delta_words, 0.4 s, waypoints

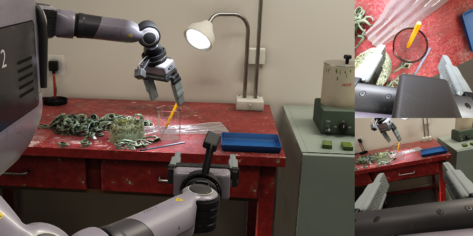R 57 348 918, 10 1 100, 100 0 -10, 94. L -28 354 1467, 25 93 27, 76 -1 -65, 94. Camera 487, 0 27 96, 100 -1 0

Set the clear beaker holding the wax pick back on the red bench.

R left 1 near 1 tipaway 0 L left 8 up 14 near 72 tipaway 0
